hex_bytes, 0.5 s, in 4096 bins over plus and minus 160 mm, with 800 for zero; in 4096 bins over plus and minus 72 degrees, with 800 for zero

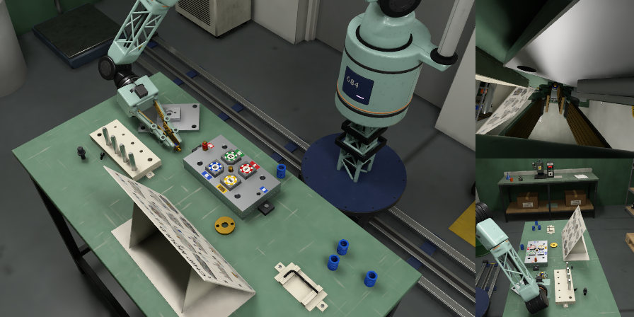R -232 1174 1122, 61 38 -69, 75 0 66, 15. Base. Camera 1198, -1 75 66, 100 1 0

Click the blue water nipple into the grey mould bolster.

48A81D7BE7F5894803FFA800800800
